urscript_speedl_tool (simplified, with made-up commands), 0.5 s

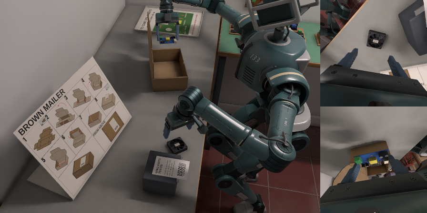R 47 835 1382, 6 83 -56, 100 0 10, 83. L 73 859 786, -14 96 24, -88 -1 -48, 88. Base. Camera 946, 1 69 73, 100 -1 0

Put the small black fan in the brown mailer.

right: speedl(in_tool([-0.097, -0.012, 0.070, 0.00, 0.00, 0.00]), a=5)
right: rq_move(76)
left: speedl(in_tool([0.039, 0.005, 0.063, 0.00, 0.00, 0.00]), a=5)
left: rq_move(75)
set_base([0.000, 0.000, 0.000])
